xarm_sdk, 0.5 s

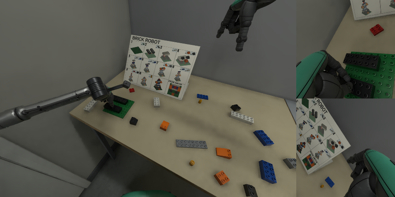R 492 -267 365, 0 0 -100, 100 0 0, 72, tips 15 -12 123, 16 104 124, 6 46 86, -10 42 87, -23 44 91. L 529 171 43, 2 -2 -100, -95 -32 -1, 0, tips 15 -39 123, 17 -55 124, 6 -44 74, -9 -40 66, -21 -39 59. Base. Head -2 40. Camera 124 -4 482, 71 -3 -71, -4 -100 0
right.set_servo_cartesian([492.3, -267.2, 365.2, -179.9, -0.1, 90.0])
right.set_gripper_position(640)
right.move_thumb(15.0, -12.1, 123.0)
right.move_index(16.0, 104.2, 124.3)
right.move_middle(5.7, 46.3, 86.4)
right.move_ring(-10.4, 42.2, 86.7)
right.move_little(-22.5, 44.2, 91.4)
left.set_servo_cartesian([529.1, 170.8, 43.0, -179.4, -1.5, -71.3])
left.set_gripper_position(0)
left.move_thumb(15.3, -38.7, 123.3)
left.move_index(16.6, -54.7, 124.2)
left.move_middle(6.4, -43.7, 74.0)
left.move_ring(-9.5, -39.8, 65.6)
left.move_little(-21.4, -39.1, 59.2)
base.move(0.0, 0.0, 0.0)
head.move(-2.1, 39.8)

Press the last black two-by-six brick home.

right.set_servo_cartesian([491.9, -275.1, 359.8, -179.9, 0.0, 89.0])
right.set_gripper_position(563)
right.move_thumb(15.1, -4.8, 124.0)
right.move_index(15.5, 97.9, 124.8)
right.move_middle(5.9, 43.5, 74.5)
right.move_ring(-10.4, 40.3, 66.4)
right.move_little(-20.6, 39.5, 59.2)
left.set_servo_cartesian([528.8, 172.5, 52.0, -179.6, -1.3, -71.2])
left.set_gripper_position(124)
left.move_thumb(15.0, -23.5, 124.9)
left.move_index(15.1, -64.4, 126.3)
left.move_middle(6.3, -43.7, 73.7)
left.move_ring(-9.5, -39.8, 65.7)
left.move_little(-21.2, -39.1, 59.3)
base.move(0.1, 0.0, 0.0)
